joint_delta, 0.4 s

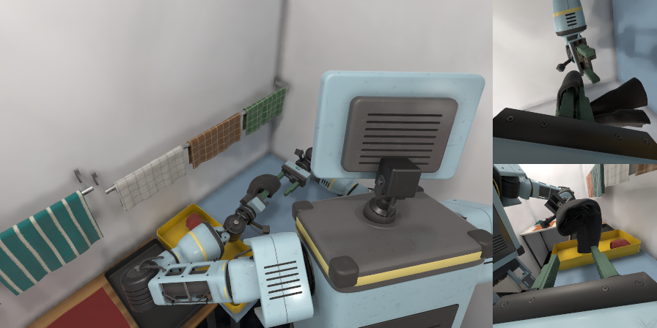R joints 68 0 -37 56 111 -94 97, 470 79 209, -55 83 -11, 84 55 0, 59. L joints 53 71 -63 137 -45 -17 -19, 427 144 260, 68 -73 -4, 37 39 -84, 6. Torso joints 463. Base. Camera -264 391 1099, 70 -17 -70, -21 -98 2

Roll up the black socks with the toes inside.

R500500500500500500500501 L553511447494449509315498 B500500500
